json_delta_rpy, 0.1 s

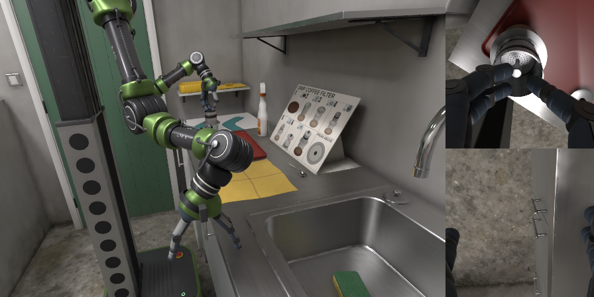R 234 -617 34, 0 0 -100, 100 0 0, 126, tips 0 -75 146, 12 74 147, -12 74 147. L 418 181 175, -1 1 -100, 54 -84 -2, 14, tips 0 16 145, 12 -15 147, -12 -15 147. Base. Camera 189 -1086 453, 20 91 -36, 97 -24 -6

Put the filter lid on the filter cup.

{"left": {"position": {"x": -1.0, "y": -17.9, "z": 1.9}}}
